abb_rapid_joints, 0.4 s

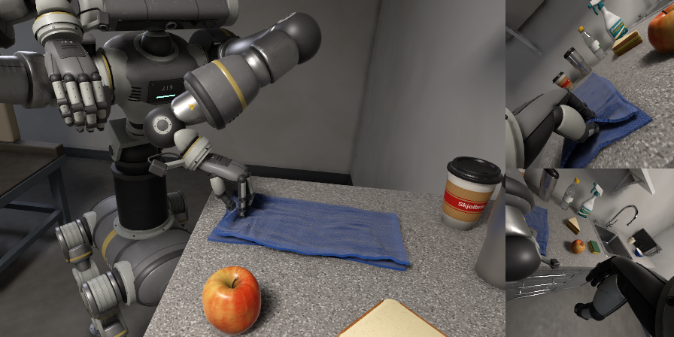R joints 152 76 -78 142 -85 95 -114, 487 -231 1113, 0 0 -100, 100 0 0, 40, tips 13 13 104, 18 66 105, 3 66 105, -10 66 102, -23 68 92. L joints 141 -1 -114 111 72 -107 147, 597 -24 935, 24 19 -95, -73 -61 -31, 0, tips 13 -31 104, 19 -41 105, 4 -39 106, -10 -38 102, -23 -40 92. Torso joints 138. Camera 1056 -369 1300, -70 56 -44, 61 79 4
T_ROB_R: MoveAbsJ [152.4,75.6,-78.5,141.6,-85.2,95.4,-113.8], vmax, fine, tool0;
T_ROB_R: g_MoveTo 40.1;
T_ROB_R: Set_thumb [12.7,13.1,104.2];
T_ROB_R: Set_index [17.5,65.9,105.1];
T_ROB_R: Set_middle [3.3,65.6,105.2];
T_ROB_R: Set_ring [-10.5,66.1,102.2];
T_ROB_R: Set_little [-22.9,67.6,91.9];
T_ROB_L: MoveAbsJ [141.1,-0.8,-114.2,110.9,72.4,-106.7,147.0], vmax, fine, tool0;
T_ROB_L: g_MoveTo 0.0;
T_ROB_L: Set_thumb [12.7,-31.4,103.9];
T_ROB_L: Set_index [18.5,-41.2,105.2];
T_ROB_L: Set_middle [3.7,-39.5,105.5];
T_ROB_L: Set_ring [-10.2,-37.8,102.2];
T_ROB_L: Set_little [-23.3,-40.2,92.1];
Set_torso [138.2];

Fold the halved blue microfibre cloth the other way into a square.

T_ROB_R: g_MoveTo 40.4;
T_ROB_R: Set_thumb [12.6,13.2,104.2];
T_ROB_R: Set_index [17.7,66.6,105.3];
T_ROB_R: Set_middle [3.4,65.6,105.2];
T_ROB_R: Set_ring [-10.0,66.3,102.3];
T_ROB_R: Set_little [-22.8,67.8,91.9];
T_ROB_L: MoveAbsJ [141.4,-0.9,-113.7,111.0,72.8,-107.0,147.0], vmax, fine, tool0;
T_ROB_L: Set_thumb [13.6,-32.9,101.4];
T_ROB_L: Set_index [18.0,-48.7,105.2];
T_ROB_L: Set_middle [3.2,-50.9,105.9];
T_ROB_L: Set_ring [-11.8,-53.1,103.1];
T_ROB_L: Set_little [-24.9,-54.4,93.1];
